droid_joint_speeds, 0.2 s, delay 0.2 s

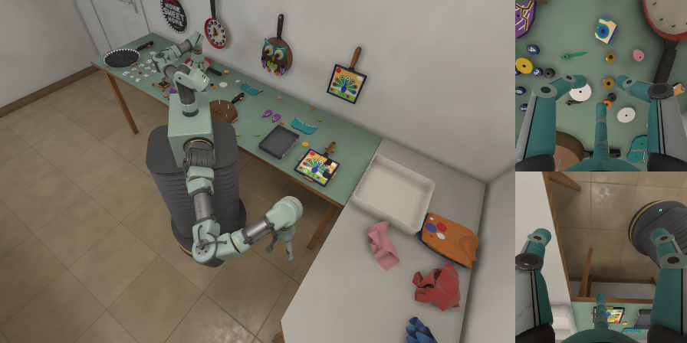R joints 159 93 -134 107 -149 154 24, 311 -538 205, 0 0 -100, -31 95 0, 142, tips 0 -82 147, 71 41 147, -71 41 147. L joints 91 124 -84 86 -141 114 2, 41 777 125, -9 21 -97, 20 96 18, 48, tips 0 32 146, 28 -16 147, -28 -16 147. Torso joints 321. Base. Camera 125 -877 1128, 14 58 -80, 98 -17 5

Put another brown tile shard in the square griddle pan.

[0.00, 0.00, 0.00, 0.00, 0.00, 0.00, 0.00, 0.00, 0.000, 0.000, 0.000, 0.000, 0.000, 0.000, 0.000, 0.000, 0.000, 0.36, -0.24, -0.30, -1.02, 0.03, -0.46, 0.32, 0.66, 0.000, 0.000, 0.000, 0.000, 0.000, 0.000, 0.000, 0.000, 0.000, 0.000, 0.000, 0.000, 0.00]
